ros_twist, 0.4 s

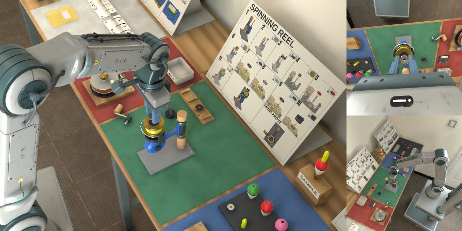R 451 161 204, -1 0 -100, -12 99 0, 24. Base. Camera 192 -583 1168, 25 58 -78, 92 -39 0

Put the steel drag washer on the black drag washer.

twist: {linear: {x: 0.002, y: -0.001, z: -0.021}, angular: {x: 0.00, y: 0.00, z: 0.00}}
gripper: {position: 0.000}
cmd_vel: {linear: {x: 0.000, y: 0.000}, angular: {z: 0.000}}
